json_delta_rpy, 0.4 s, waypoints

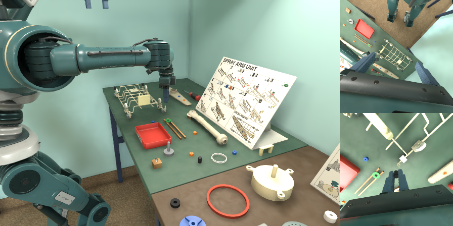R 551 -215 83, 0 0 -100, 84 54 0, 12. L 351 -26 493, 0 2 -100, -1 100 2, 110. Base. Camera -179 -884 466, 68 60 -42, 66 -75 0

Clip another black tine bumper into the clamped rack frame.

{"right": {"position": {"x": 3.3, "y": 10.0, "z": -8.3}, "rotation": {"roll": 0.1, "pitch": -0.2, "yaw": 0.0}, "grip": 0.00}, "left": {"position": {"x": -0.2, "y": -0.4, "z": 0.0}}, "base": {"forward": 0.1, "left": 0.0, "turn_left": 0.0}}
